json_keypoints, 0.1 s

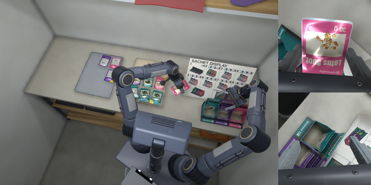R 510 -150 226, -24 43 -87, 43 85 30, 90. L 472 124 187, 13 -33 -94, 56 80 -20, 79. Base. Camera -139 -43 1305, 34 30 -89, 57 -82 -5
{"right": {"points": [539.7, -201.0, 330.1, 486.8, -196.6, 209.4, 533.8, -103.2, 241.8]}, "left": {"points": [456.3, 163.5, 299.5, 499.5, 164.1, 177.1, 443.9, 84.6, 197.2]}, "base": [0.0, 0.0, 0.000]}

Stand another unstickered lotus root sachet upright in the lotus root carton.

{"right": {"points": [542.0, -197.2, 334.1, 468.9, -166.6, 228.6, 542.6, -90.5, 256.5]}, "left": {"points": [453.1, 115.9, 311.7, 506.9, 99.1, 195.8, 437.0, 37.7, 210.5]}}
